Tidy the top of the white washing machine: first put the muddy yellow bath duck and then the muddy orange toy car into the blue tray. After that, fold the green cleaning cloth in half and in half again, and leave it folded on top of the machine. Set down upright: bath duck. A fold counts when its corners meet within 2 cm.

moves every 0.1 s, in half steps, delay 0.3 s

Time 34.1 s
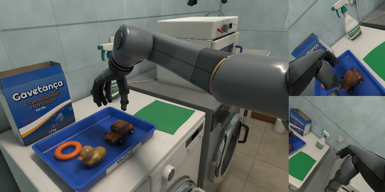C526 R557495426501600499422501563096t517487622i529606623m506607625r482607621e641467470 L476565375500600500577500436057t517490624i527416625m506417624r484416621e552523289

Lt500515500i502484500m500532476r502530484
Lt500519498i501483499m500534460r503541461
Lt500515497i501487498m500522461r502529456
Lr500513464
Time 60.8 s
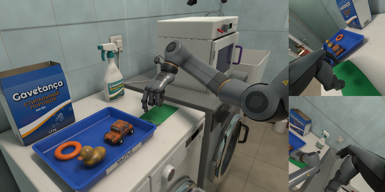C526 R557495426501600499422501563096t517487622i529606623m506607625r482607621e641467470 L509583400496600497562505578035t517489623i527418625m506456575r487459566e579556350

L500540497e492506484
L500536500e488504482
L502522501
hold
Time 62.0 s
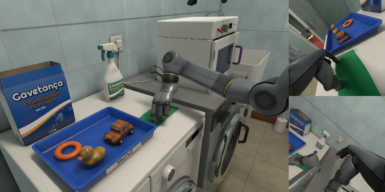C526 R557495426501600499422501563096t517487622i529606623m506607625r482607621e641467470 L514594398500600500542500591037t517490623i527418625m506456575r487459566e586555356

L500508497501502498500
L499510494501516498500i500498501
L497508493500530497500t500502501
L497508490500536497500
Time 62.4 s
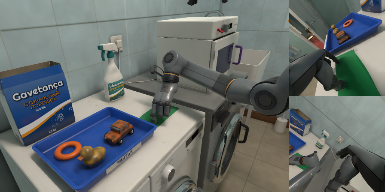C526 R557495426501600499422501563096t517487622i529606623m506607625r482607621e641467470 L514594399499600500542500591037t517490623i527417625m506456575r487459566e586555356

L496510492501538498500i500498500
L496510495501538498500i500499500
L496510495501538498500t500496500i500504500m500500499r500500499
L499508494500540497500t500493499i500507499m500500497r500500497
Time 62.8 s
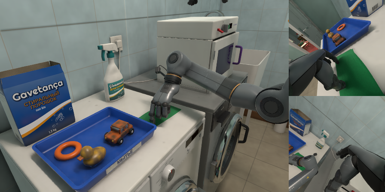C526 R557495426501600499422501563096t517487622i529606623m506607625r482607621e641467470 L513594397499600500560501580038t517492624i527417625m506456575r487459566e587558351

L501508496500540497500
L501510498501538498500t499494499i499506499m500500497r500500497
L500508500501538498500i500504500m500500497r500500498
L502504501500538497500t499499500i500501500m500500499r500500499
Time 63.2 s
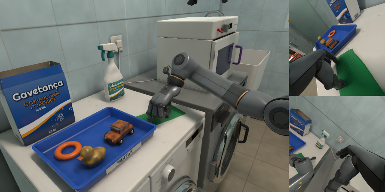C526 R557495426501600499422501563096t517487622i529606623m506607625r482607621e641467470 L513594397500600500583500556031t518487624i526421624m506456573r487459564e589563341

L502500501498538499500t499504501i500496501m500500502r500500503
L503500502500538500500t500507501i501492501m500500504r500500504
L503498502501538498500t500503500i500496500m500500504r500500504
L503500502501538498500t500504500i500494500
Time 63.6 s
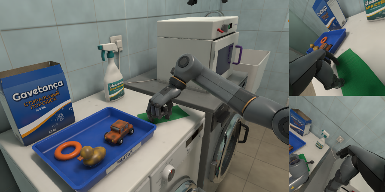C526 R557495426501600499422501563096t517487622i529606623m506607625r482607621e641467470 L513594397500600500594500535028t517485623i526423624m506456571r487459562e590564336

L505500504500538500500
L505500504500538500500t500503500i500497500
L506500505500538500500
L508500506501536498500
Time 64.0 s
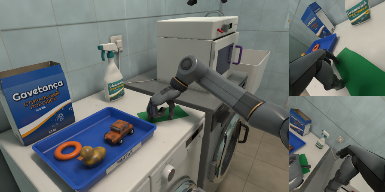C526 R557495426501600499422501563096t517487622i529606623m506607625r482607621e641467470 L514594397500600500600500507037t517490624i527416625m506456575r487459566e590565328

L508500506501536498500
L509500504500538500500
L511500505502538501500t500501500
L511500505501536498500
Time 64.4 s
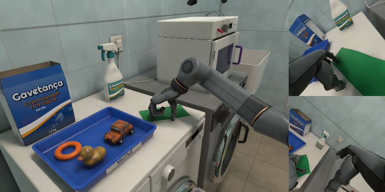C526 R557495426501600499422501563096t517487622i529606623m506607625r482607621e641467470 L516594399500600500598500478040t517492624i527414625m506456575r487459567e590565321

L511500505501534498500
L508500503500520500500
L502500501500506500500
hold
